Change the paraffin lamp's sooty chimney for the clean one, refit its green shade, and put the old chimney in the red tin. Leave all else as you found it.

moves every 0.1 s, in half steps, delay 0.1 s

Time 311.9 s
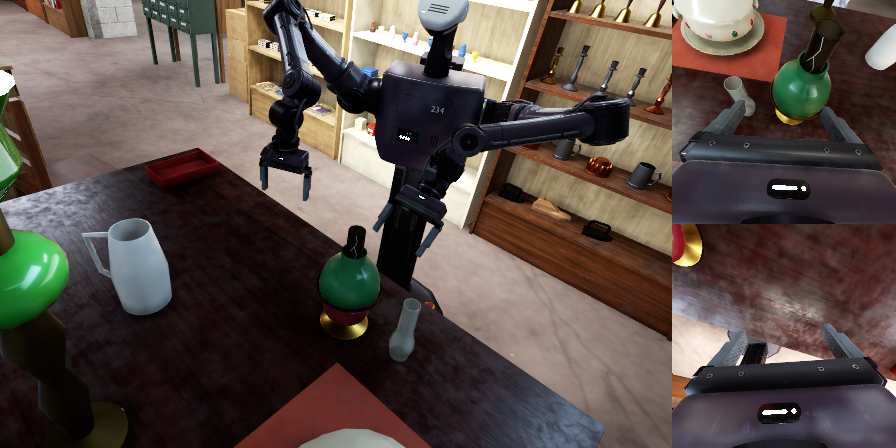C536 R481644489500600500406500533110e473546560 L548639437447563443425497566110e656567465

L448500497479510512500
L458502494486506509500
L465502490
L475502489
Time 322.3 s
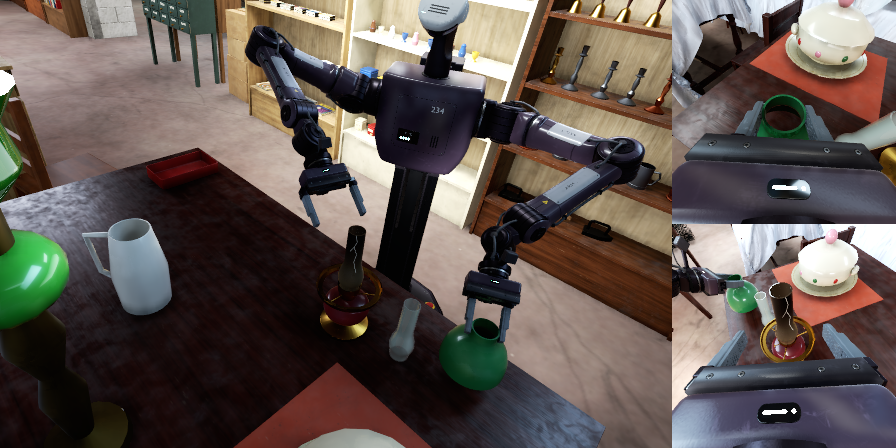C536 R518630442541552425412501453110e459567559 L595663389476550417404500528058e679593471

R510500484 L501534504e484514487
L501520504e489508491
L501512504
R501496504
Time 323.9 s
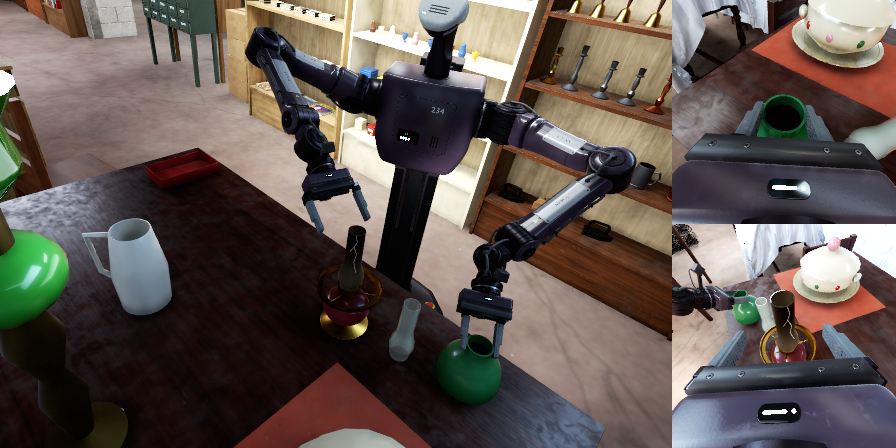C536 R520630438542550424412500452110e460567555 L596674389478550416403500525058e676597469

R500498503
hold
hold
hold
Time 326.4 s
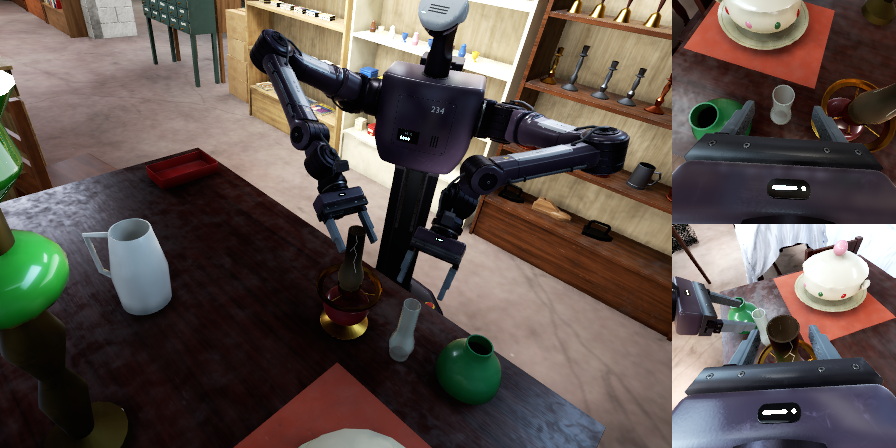C536 R527633424542550424413500451070e467565538 L562652412463570439414500551084e660582462

L492518491
L487532482
L481544474
L480546473
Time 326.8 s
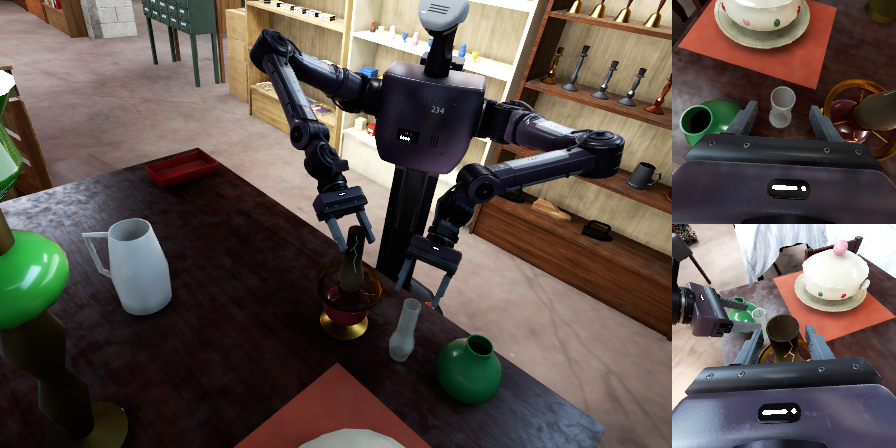C536 R527633424542550424413500451053e467565538 L560657409464571439414500551068e658584461

R501498502 L483538477e470516489
L488526486
L494514492
L499506498
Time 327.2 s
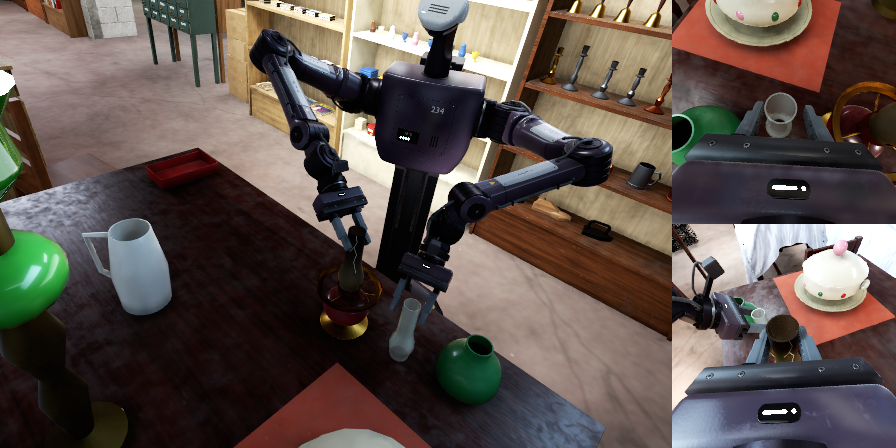C536 R527633424542550424413500451038e467565538 L556665404464571439414500551058e652588459

hold
L501498502
hold
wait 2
R501486502 L501498502500500500476
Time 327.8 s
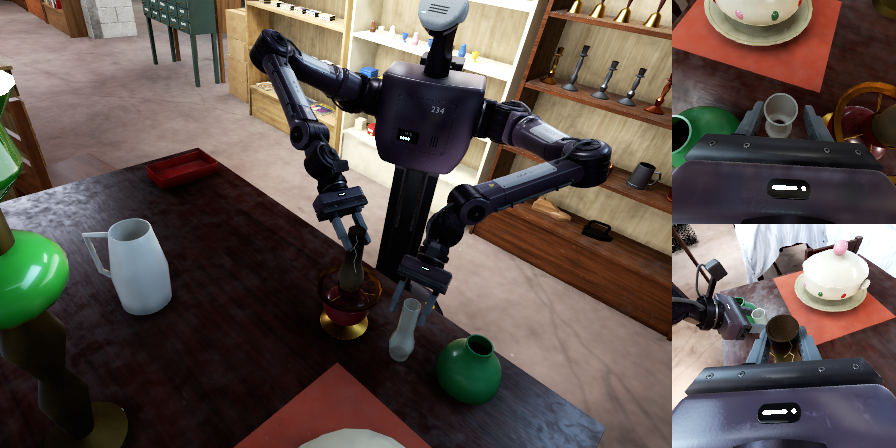C536 R527633424542550424413500451038e467565538 L556666403463571439414500551058e652589458

R500472503
R498450507500496506500
R494438515502490512500
R482444531503486519500
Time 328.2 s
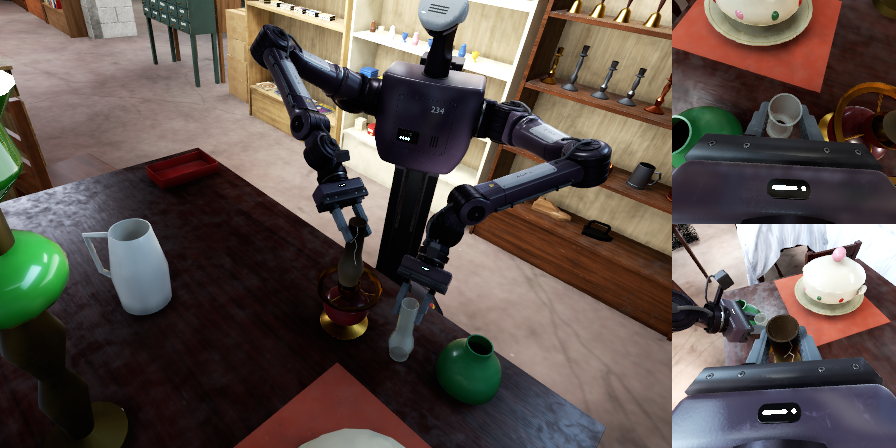C536 R527626425542551425414497449038e467562540 L556666403464571439414500551038e652589458

R467468548502484521500
R452496567502484521500 L500498503
R439516580504482523500
R434524587504482523500
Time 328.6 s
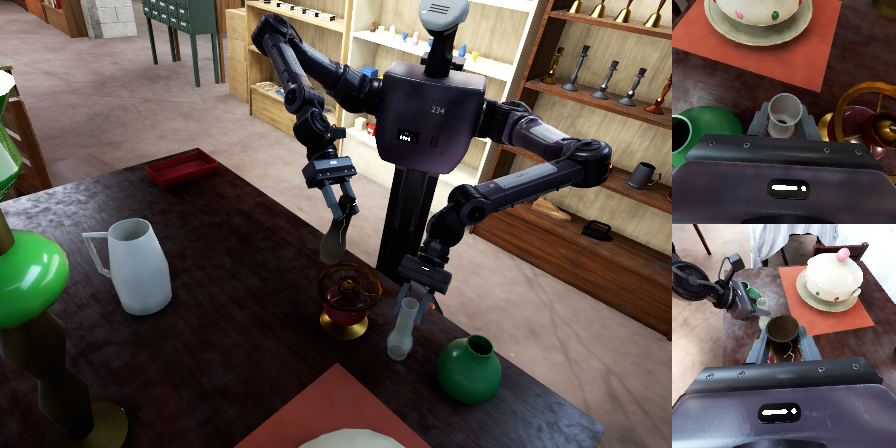C536 R518621436542560432422485439038e465557552 L556666403463571439414500551037e652589458

R434526587504482523500 L501496502
R434526587504482523500 L501486502
R434526587505484525500 L501472502
R436526588503484526500 L501450504500502500500
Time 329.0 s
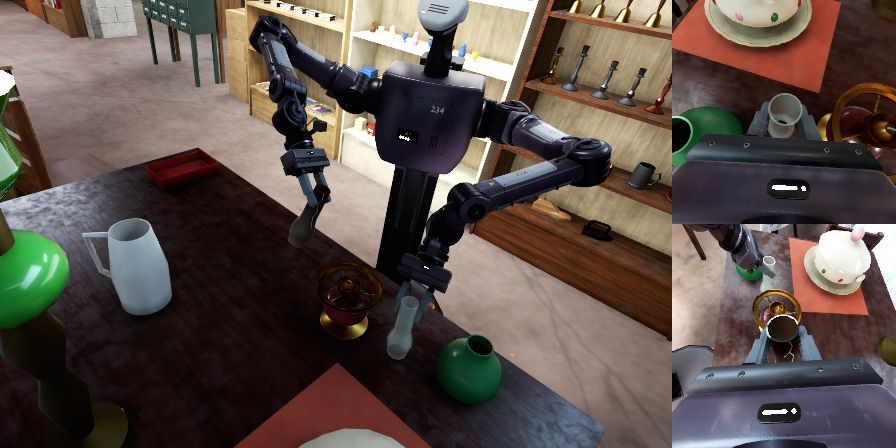C536 R504627455540568439434474429038e461562570 L556664403463571439414500552037e652588459

R434526587504482523500 L501430504500506500500e508470506
R439524580504484520500 L497418505500508500500e506464508
R446522572504486520500 L494416505500508500500e505464509
R449520567504488520500e498546544 L492420506500506500500e499468508
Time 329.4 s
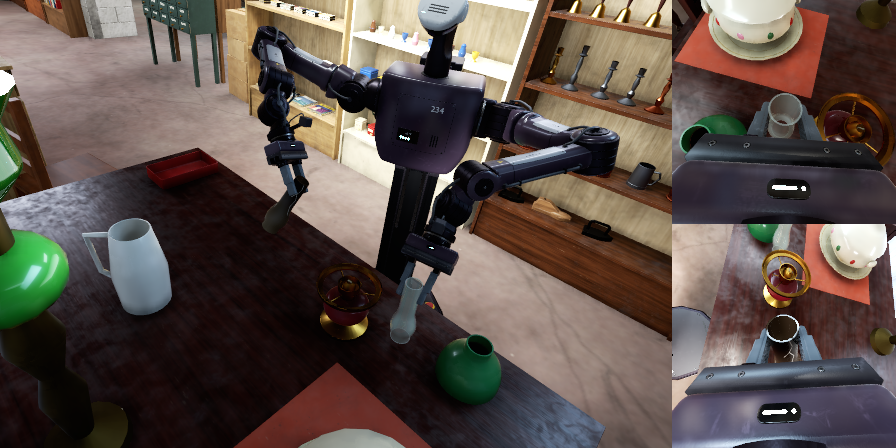C536 R490632472535575445449466421038e459571586 L555649404461571441417500555037e654582460

R453518563503488519500e504532539 L489428509500508500500e498472507
R459516560503488516500 L485432513500508500500e494474505
R456518566504488517500 L480432517500508500500e487476503
R447522576504486520500 L464430528498512501500e477470504
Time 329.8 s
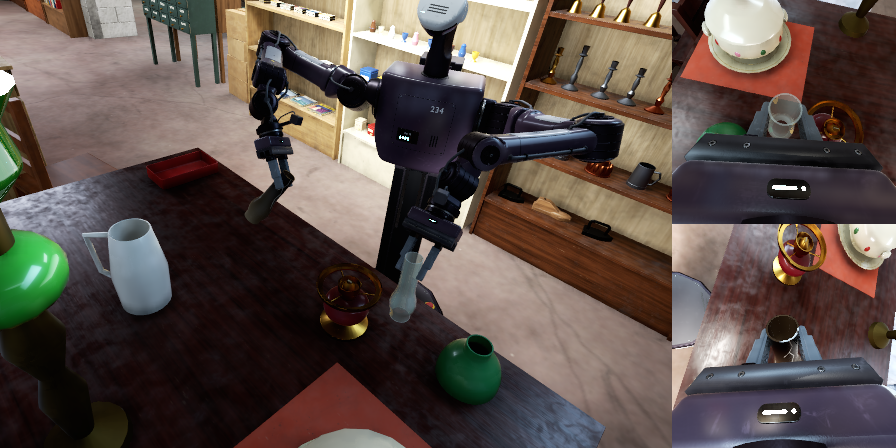C536 R480636485531581449461462416038e461576596 L551633406458571444420500560037e654576462

R436524585504484523500 L444432539498514501500
R433524588502482524500 L430444551500514500500
R433524585504482523500 L421466556500512500500
R435524584504484523500 L420488554500510500500e435486497
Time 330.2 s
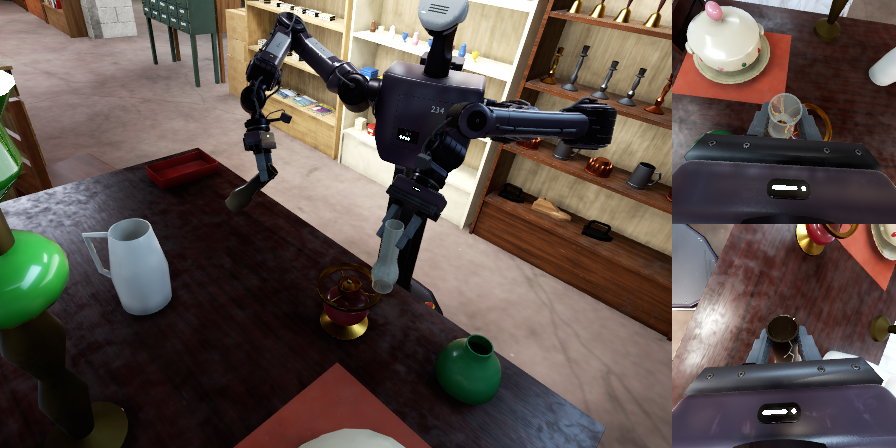C536 R466642503522586455479459411038e472564606 L538620415452571448427500568037e647569462

R435522584504484523500 L431512548500510500500e441494498
R436522585503482526500 L452530536
R436522585503482526500 L474540522
R436522585504482523500 L492534509
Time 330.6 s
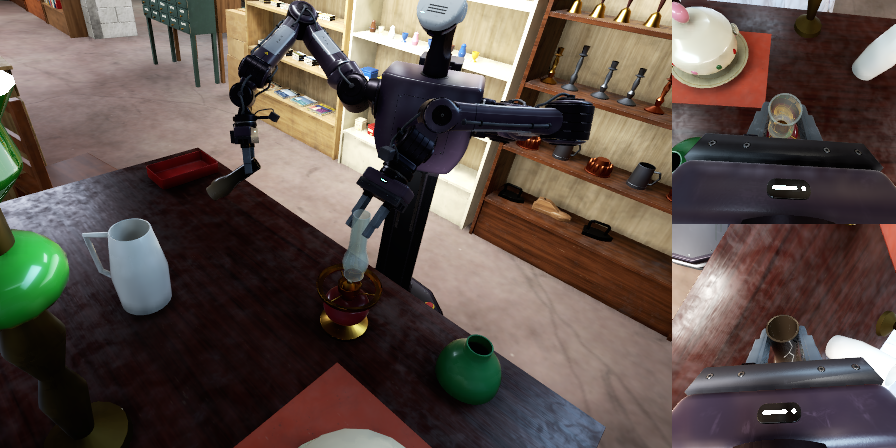C536 R451648522512590459498459409038e481557611 L524624424450571451430500572037e634568462

R436522585504482523500 L501524504
R435522584504484523500 L504510502
R433522585502484524500
R433522585503482526500
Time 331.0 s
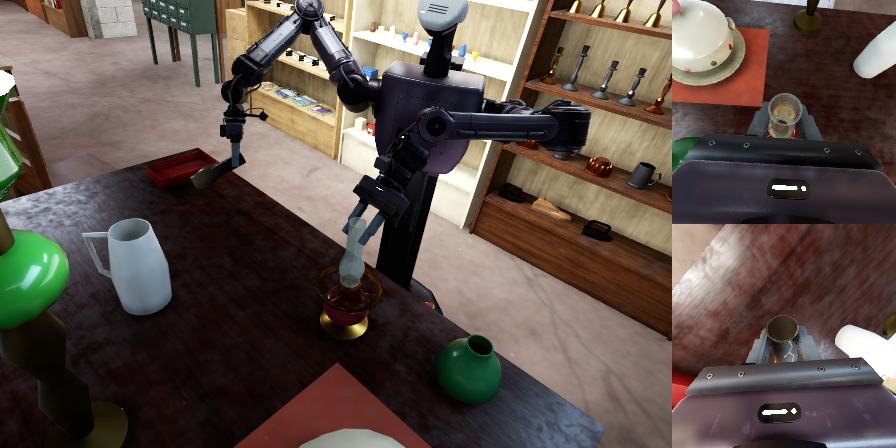C536 R436653540502593462517462409038e486552613 L523629425449571451430500572037e633571460

R436522585505482525500
R435520584504484523500
R435520584502484524500
R435522584502482524500
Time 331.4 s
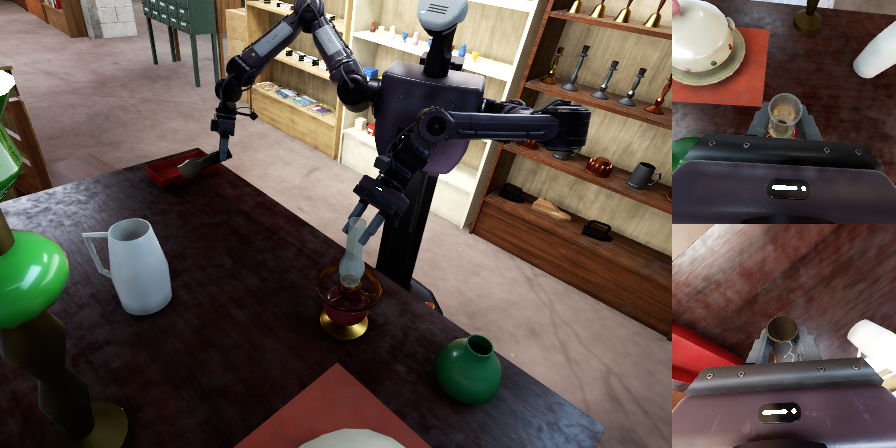C536 R421658559490593464535469412038e488551613 L523629425449571451430500572037e633571460

R435522584504482523500
R436520583504484523500
R436520583503484526500
R435520584503482526500
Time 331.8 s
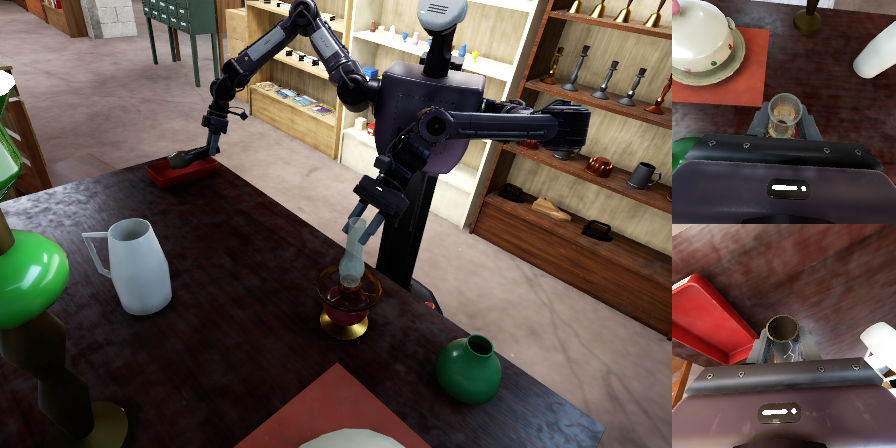C536 R406663577479591464551479417038e485554613 L523629425449571451430500572037e633571460

R435520584504482523500
R435520581504484523500
R438518578504484523500
R444516573502486521500
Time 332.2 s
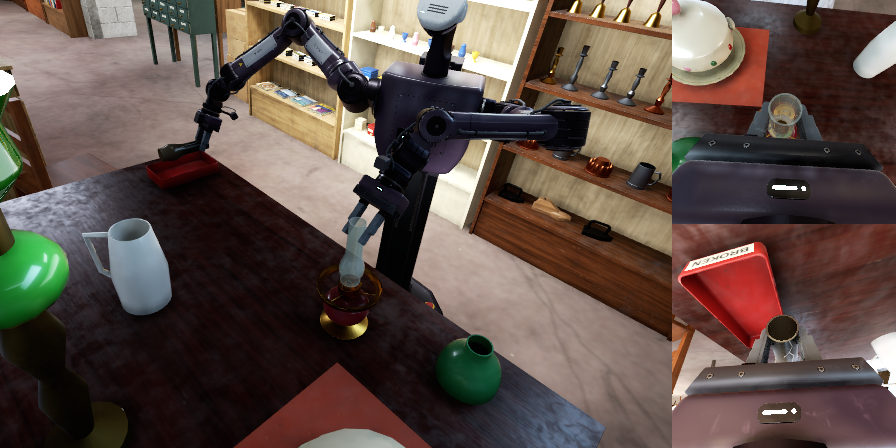C536 R391669595469587463565491424038e480562615 L523629425449571451430500572037e633571460

R454512560501488517500
R470506539500492513500
R484502521501496507500
hold
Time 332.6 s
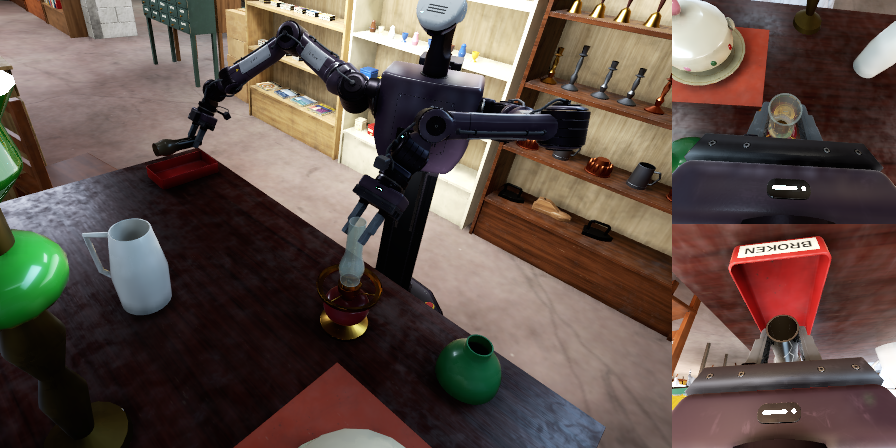C536 R381672606462584461571499430038e476572616 L523629425449571451430500572037e633571460

hold
R504496502500500503500
hold
hold
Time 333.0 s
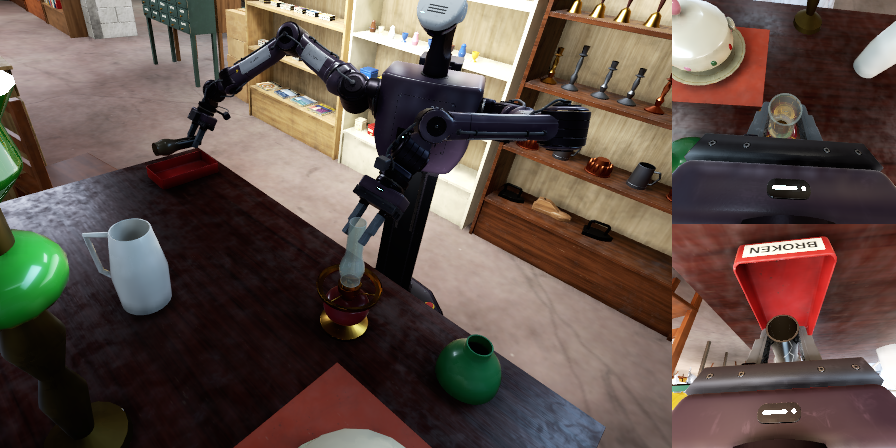C536 R381672606461584461572501430038e475572616 L523629425449571451430500572037e633571460

hold
hold
L504498502
L506498500
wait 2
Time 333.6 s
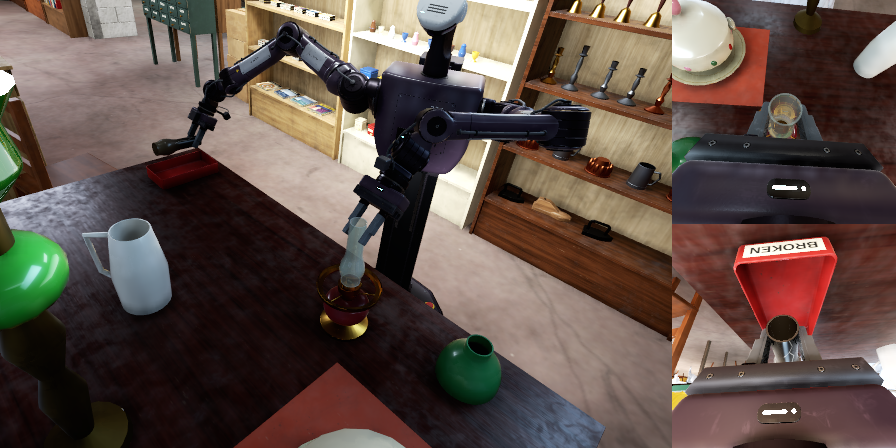C536 R381672607461584461572501430038e475572616 L524629425449571451430500572037e633571460

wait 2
L501504502
L503508500
L503508500
L504508502
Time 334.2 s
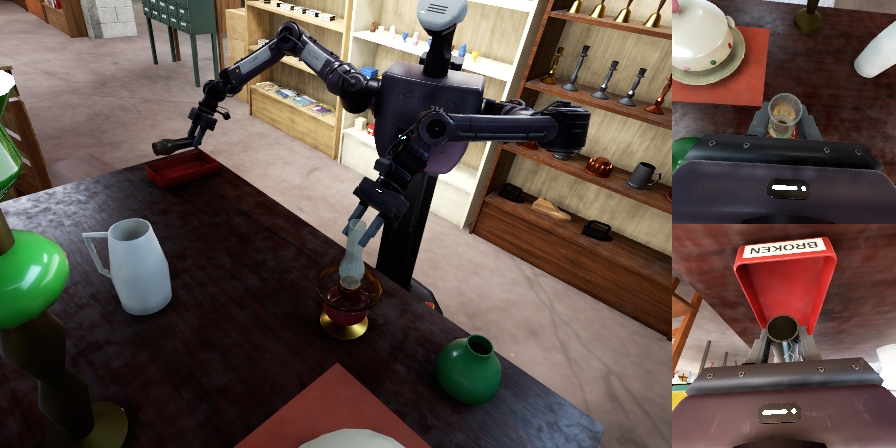C536 R381672607461584461572501430038e475572616 L524630425449571451430500572037e633572460

L504508502
L504508502
L503508500
L503510500
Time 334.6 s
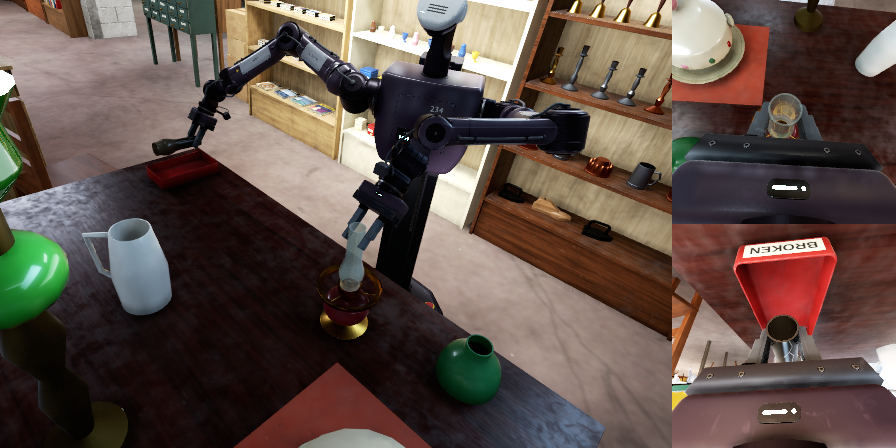C536 R381672607461584461572501430038e475572616 L524632425449571451430500572037e633573460

L504510502
L504506502
hold
hold
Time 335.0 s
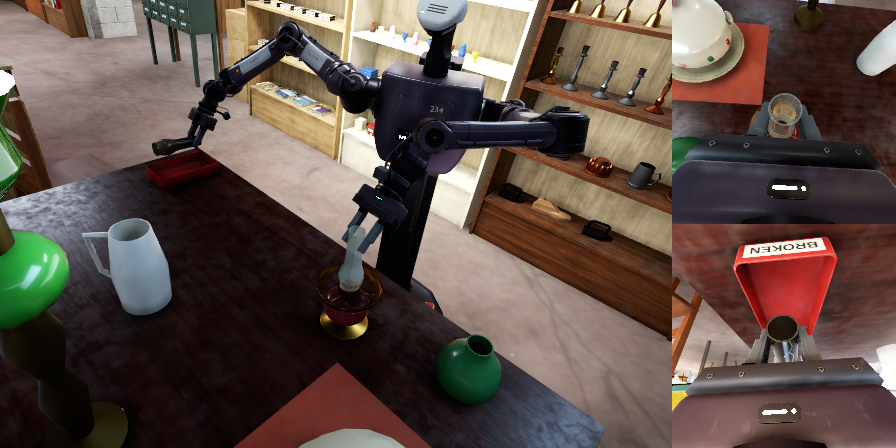C536 R381672607461584461572501430038e475572616 L524634425449571451430500572037e633574459

L501500502500500500540
L501500502500500500540
L504500502500500500540
L504500502500500500540
L503498500500500500536
hold
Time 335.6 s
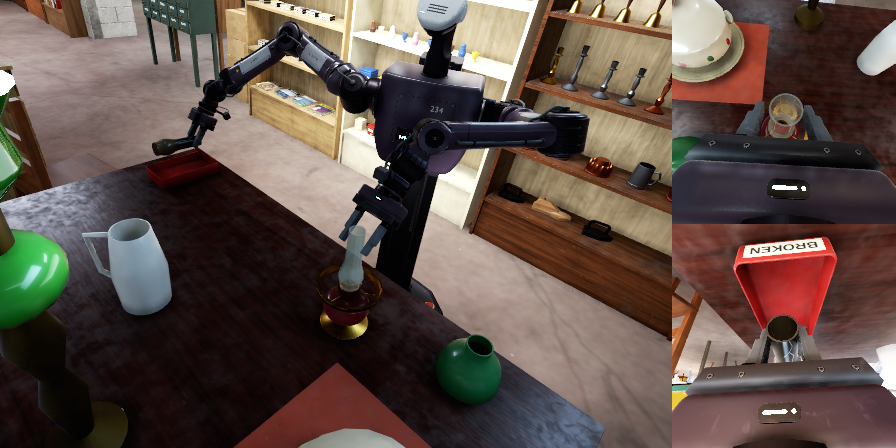C536 R381672607461584461572501430038e475572616 L524635425449571451430500572063e633574459

hold
hold
hold
hold
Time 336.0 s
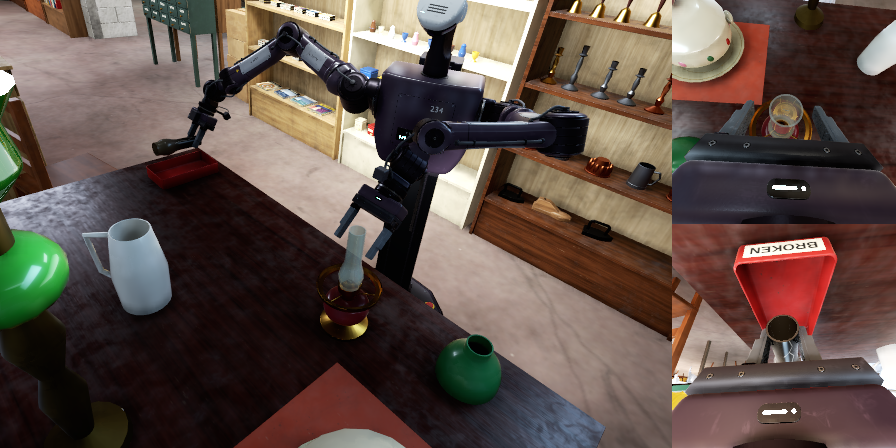C536 R381672607461584461572501430038e475572616 L524634425449571451430500572084e633574459

L507498505e498494501
L513496512e504494502
L526494522498498501500e518492503
L545494538498496501500e529492504
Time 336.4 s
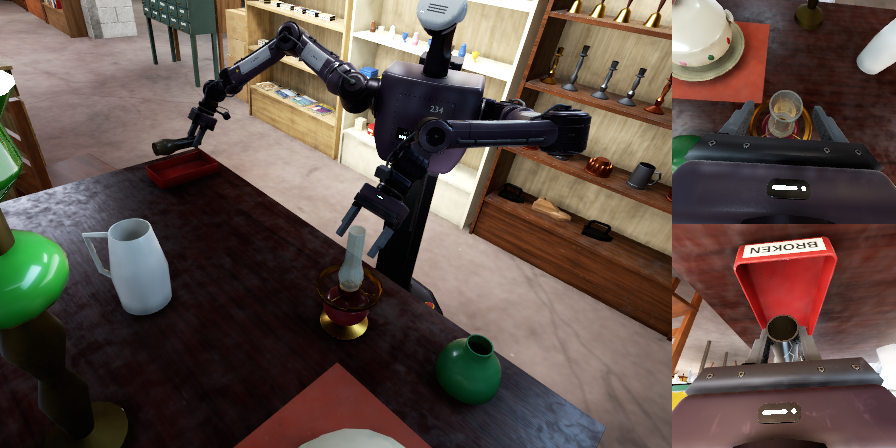C536 R381672607461584461572501430038e475572616 L525634426449571451430500572084e634573460

R504496502 L563496541497492503500e541494505
L578504531493484504500e546498505
L587516507491478505500e548506504
L588528478491478505500e555520503
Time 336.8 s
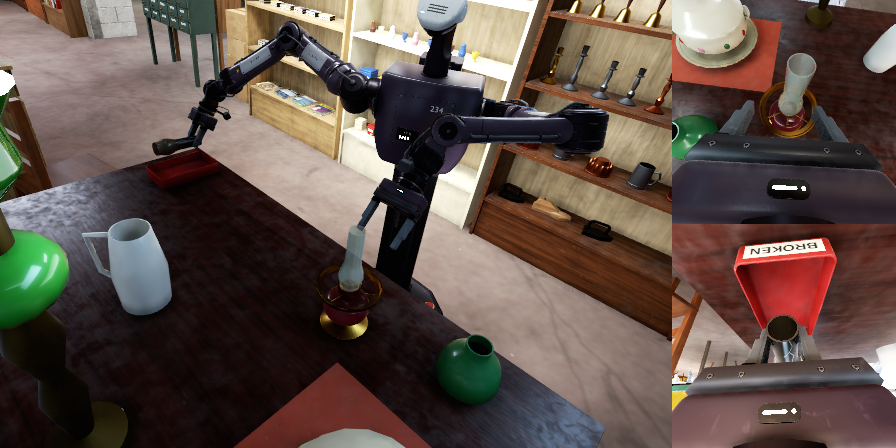C536 R381672607461583461572500430038e475572617 L539635433452567443424501565084e644572461

L588540455491478505500e559526505
L587544448491480505500e559530508
L587542448491480505500e559532511
L588542449491478505500e557532515
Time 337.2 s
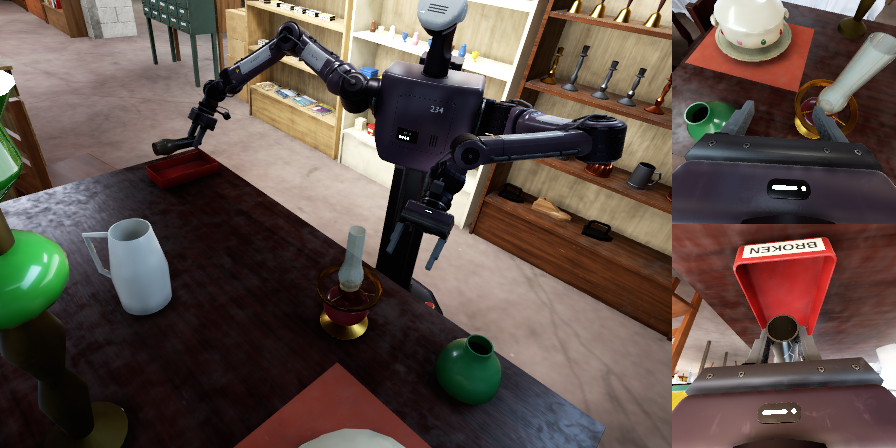C536 R381672606461584461572501430038e475572616 L558643424460561432415502552084e657577462

L587540448491478505500e555530519
L585542449491480505500e555532522
L587542448491480505500e552528524
L587542448491480505500e545526522
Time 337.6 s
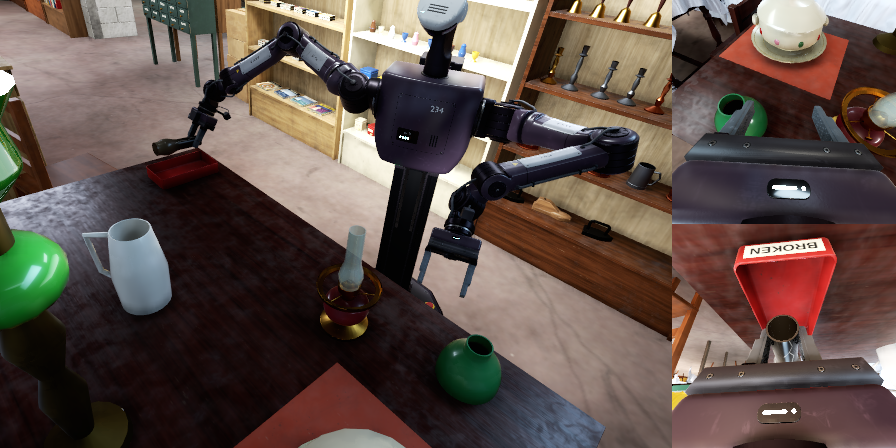C536 R381672607461584461572500430038e475573616 L577653412470555422407501537084e670584466

L584538450491482505500e543526526
L576536457493486504500e540532526
L561530467497492503500e536536524
L542520478e525526518
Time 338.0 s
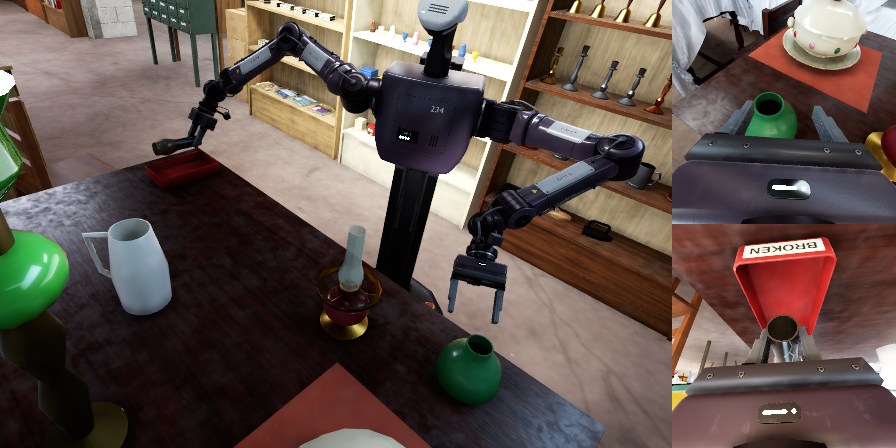C536 R381672607461584461572501430038e475573616 L594661402478550416403501526084e680590472

L524510488e513512510
L509502495e504506505
hold
hold
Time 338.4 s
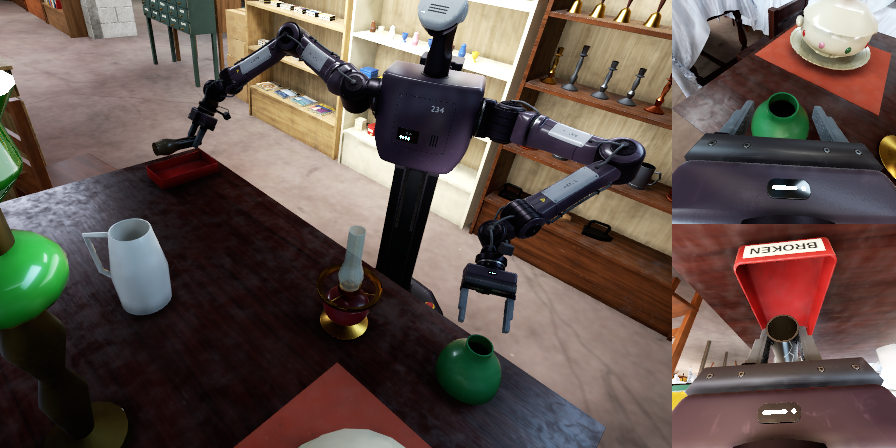C536 R381672607461584461572501430038e475573616 L598663399478550416403500525084e684594475

hold
hold
L502506496498500501494
L498514488
L496526477
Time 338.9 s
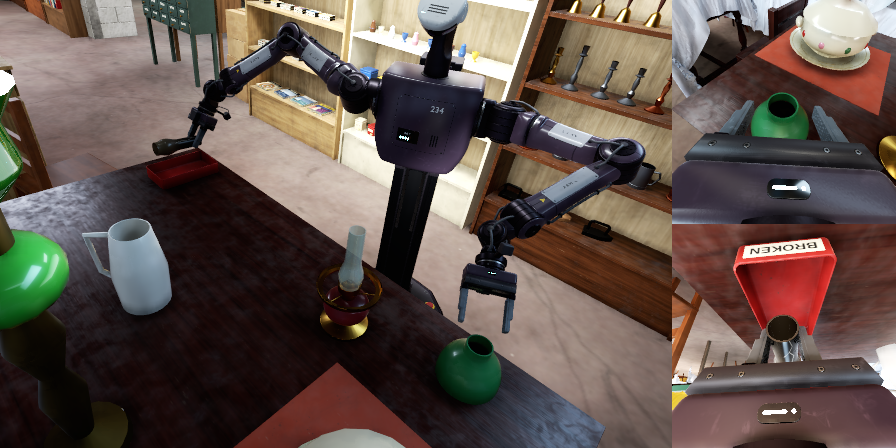C536 R381672607461584461572501430038e475573616 L598664398478550416403500525084e684594475

L494532468
L494532468
L495528475
L497520484
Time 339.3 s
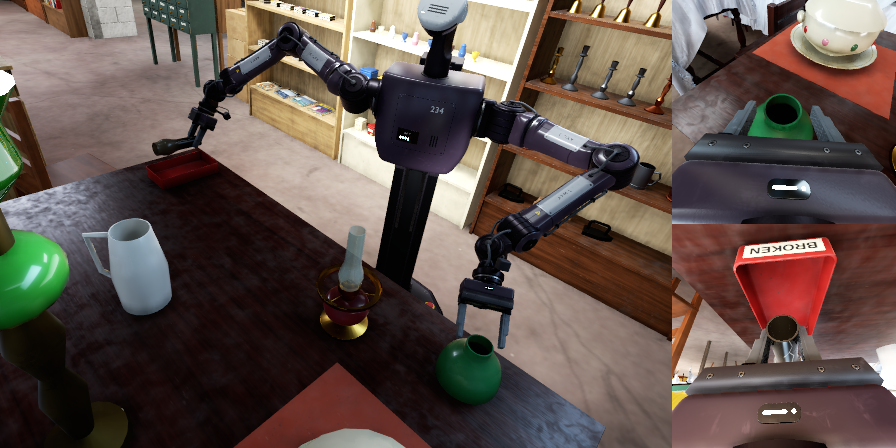C536 R381672606461584461572501430038e475573616 L596670392478550416403500525078e679597471

L499512490e485500489
L500506494
hold
R503498500
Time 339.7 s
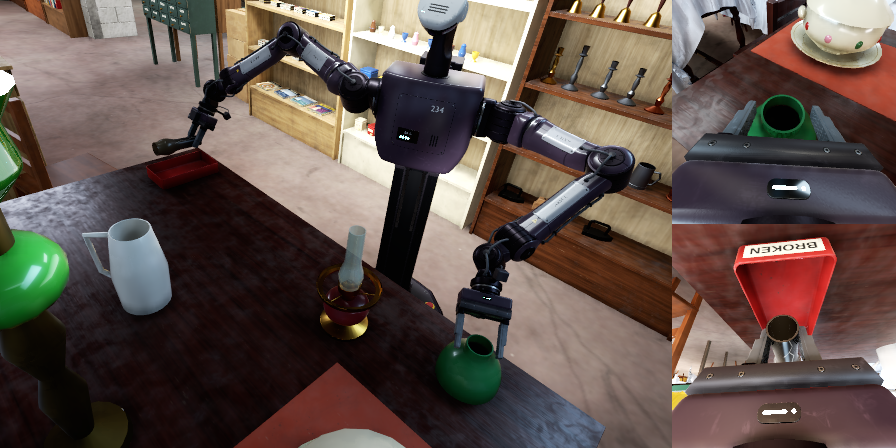C536 R381671607461584461572501430038e475573616 L595674389478550416403500525078e676597469

hold
L503498503500500500473
hold
hold
hold
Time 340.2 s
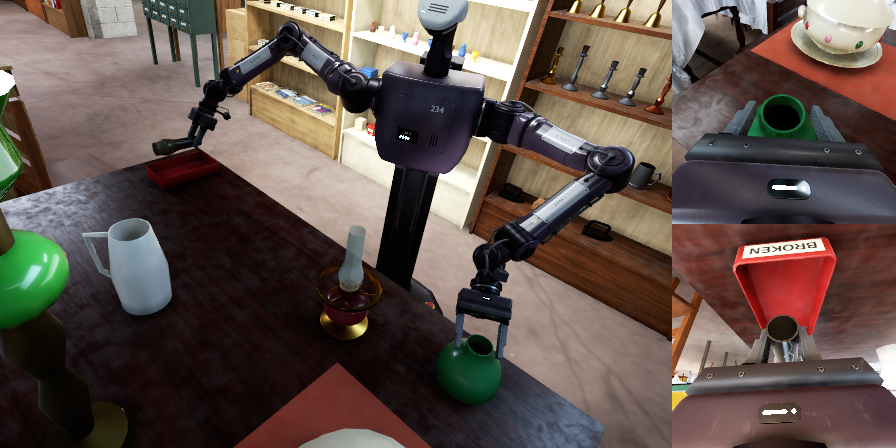C536 R381672606461584461572501430038e475573616 L595674389478550416403500525078e676597469

hold
L503500500
hold
hold
L503498500
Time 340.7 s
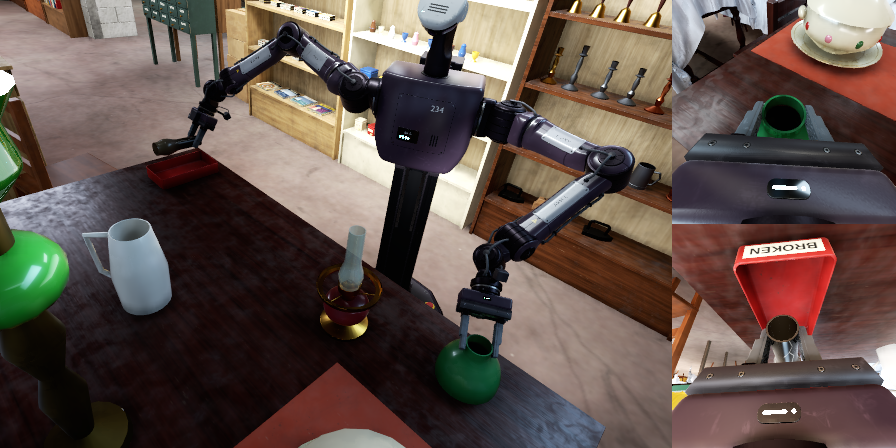C536 R381672607461584461572501430038e475573616 L595674389478550416403500525058e676597469

L503488500
L501474502
L498448501498504501500
L495424504498508501500e520472514
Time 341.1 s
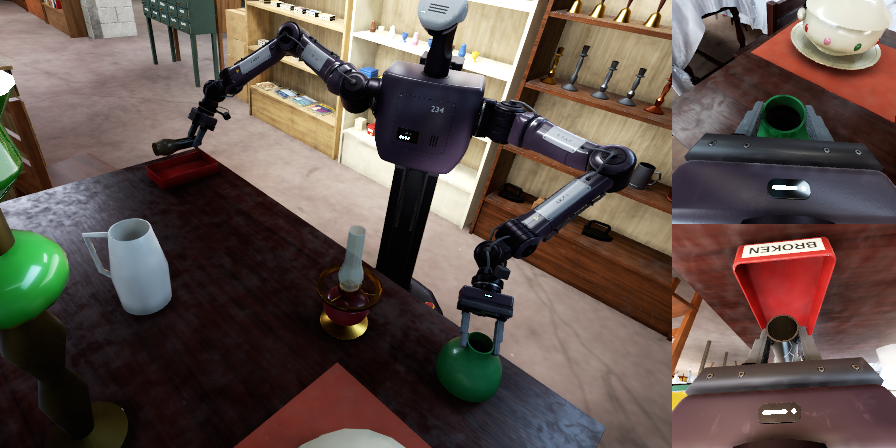C536 R381672606461584461572501430038e475573616 L595671389478550416403500526058e677597469

L488408507500512500500
L479400512500514500500
L472400516498514501500
L463402518498512501500e498472501
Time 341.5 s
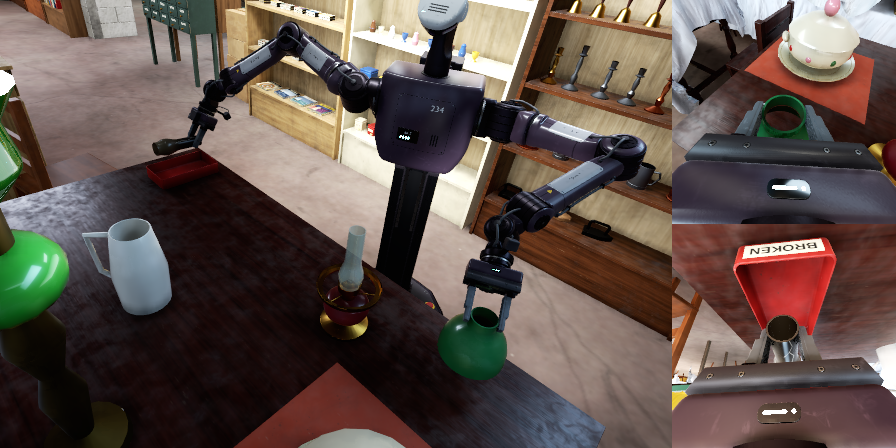C536 R381672607461584461572501430038e475573616 L591651391470550419406500535058e682591474

L460404521500512500500e490464498
L456404522500514500500e485464494
L457406523498512501500e485470494
L455406525498512501500e481466493
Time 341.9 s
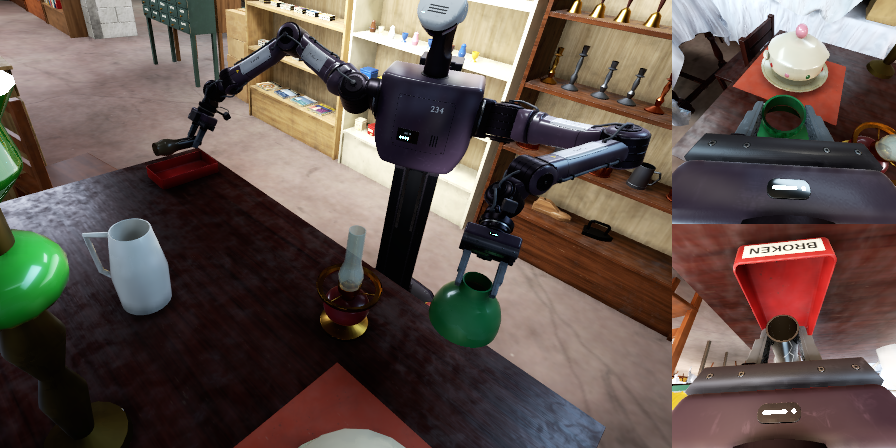C536 R381672606461584461572501430038e475573616 L582630396462550422410500544058e681584474

L454410526498512501500e473462489
L448412528500512500500e467460489
L442416531500514500500e460460487
L436422533498514501500e461462488
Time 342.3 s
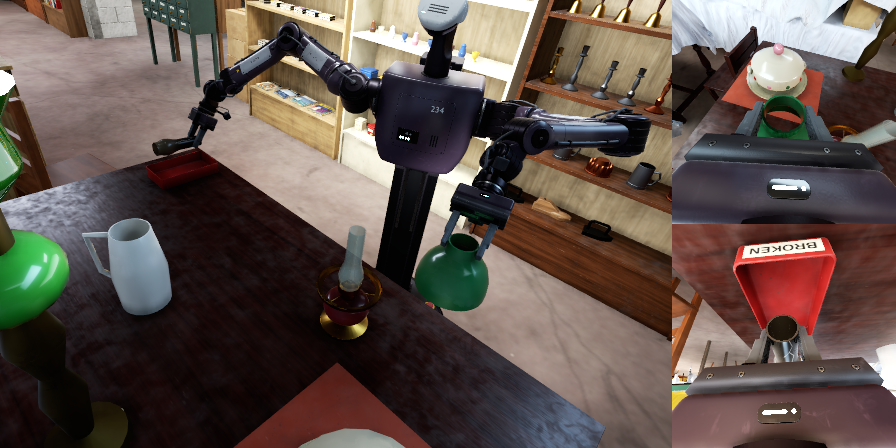C536 R381672606461584461572501430038e475573616 L570611401455550426415500552058e676576472

L429432536498516501500e454464486
L423446542500518500500e449466486
L415460545498518501500e443470485
L411472546498516501500e437472485
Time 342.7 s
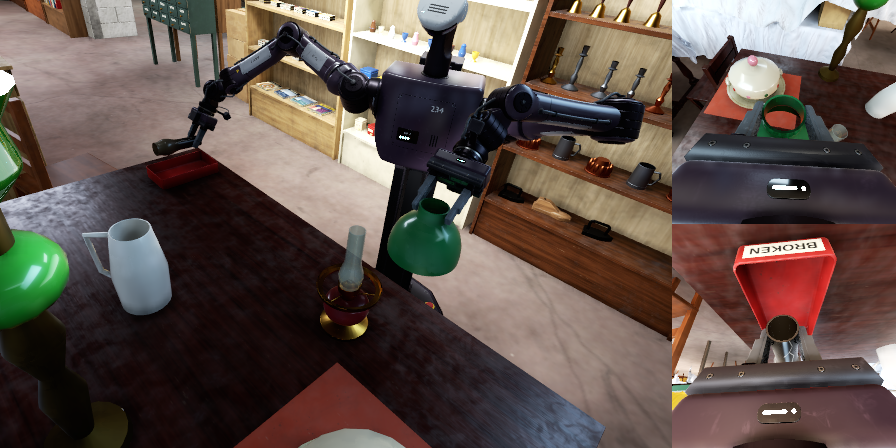C536 R381672606461584461572501430038e475573616 L553598410446550433422500562058e666568470

L409482548498514501500
L411488549498514501500
L421496546500510500500
L434498537e434482496
